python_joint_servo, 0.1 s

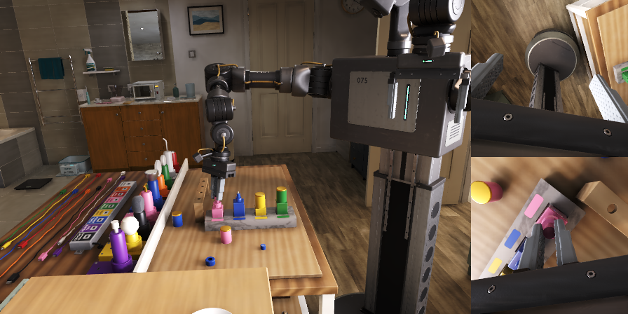R joints 99 51 -115 112 -63 -11 140, 509 -346 117, 20 3 -98, 15 -99 0, 14. L joints 152 32 -118 127 -65 46 -164, 378 221 432, 0 0 -100, 23 -97 0, 110. Torso joints 763. Base. Camera 1113 508 580, -60 -74 -30, -77 64 -5
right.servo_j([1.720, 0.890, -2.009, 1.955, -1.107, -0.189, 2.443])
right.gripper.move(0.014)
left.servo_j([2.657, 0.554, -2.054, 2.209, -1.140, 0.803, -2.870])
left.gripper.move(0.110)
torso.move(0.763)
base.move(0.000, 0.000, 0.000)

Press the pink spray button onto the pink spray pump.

right.servo_j([1.721, 0.892, -2.007, 1.955, -1.109, -0.180, 2.442])
right.gripper.move(0.027)
left.servo_j([2.659, 0.554, -2.053, 2.208, -1.141, 0.805, -2.871])
